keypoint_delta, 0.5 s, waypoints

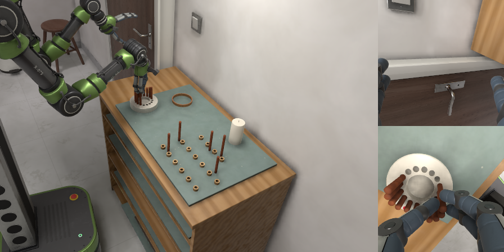R -168 837 1281, -4 100 -4, -33 -5 -94, 3, tips 0 -10 146, 12 7 146, -12 12 148. L -255 664 1554, 77 38 52, -31 93 -22, 126, tips 0 75 145, 12 -74 147, -12 -74 147. Base. Camera 1825, 4 63 78, 100 -6 0

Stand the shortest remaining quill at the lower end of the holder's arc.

R500501501503501510496499489t500494499i500508501m500504499 L500500500
